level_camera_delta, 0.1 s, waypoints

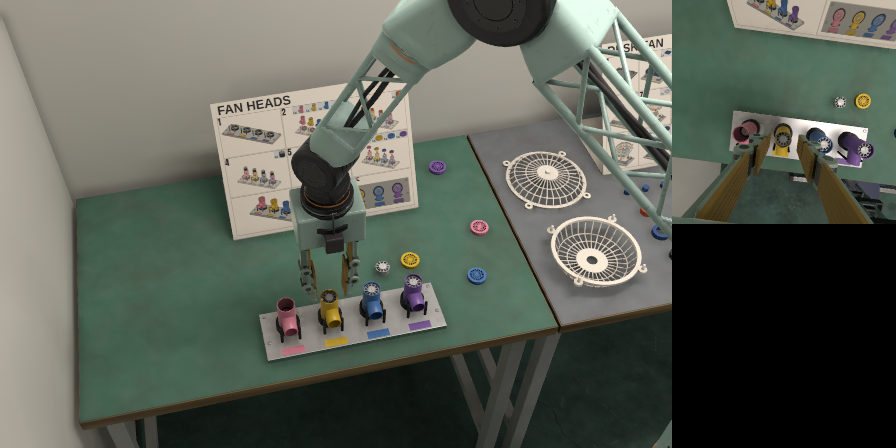R -27 1226 919, 0 100 0, 98 0 21, 52. Base. Camera 2144, -1 75 66, 100 1 0

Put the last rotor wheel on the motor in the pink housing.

R511494511500499500500 B500500500
